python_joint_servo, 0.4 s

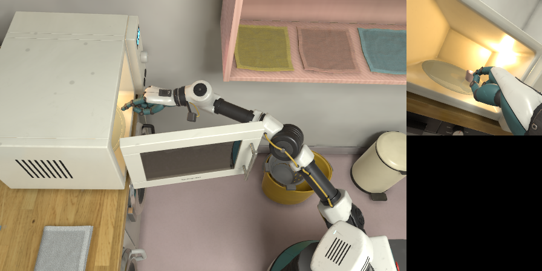R joints -16 142 41 44 32 117, 830 -495 998, 64 14 -76, 77 -12 63, 0, tips 33 78 94, 28 106 123, 6 40 64, -10 38 59, -22 37 55. Torso joints 14. Camera 666 146 1933, -4 -51 -86, -100 1 5
arm.servo_j([-0.282, 2.478, 0.708, 0.775, 0.552, 2.041])
arm.gripper.move(0.000)
arm.move_thumb(0.033, 0.078, 0.094)
arm.move_index(0.028, 0.106, 0.123)
arm.move_middle(0.006, 0.040, 0.064)
arm.move_ring(-0.010, 0.038, 0.059)
arm.move_little(-0.022, 0.037, 0.055)
torso.move(0.014)

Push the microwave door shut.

arm.servo_j([-0.022, 2.470, 0.847, 0.604, 0.618, 2.031])
arm.move_index(0.029, 0.110, 0.122)
arm.move_little(-0.022, 0.038, 0.055)
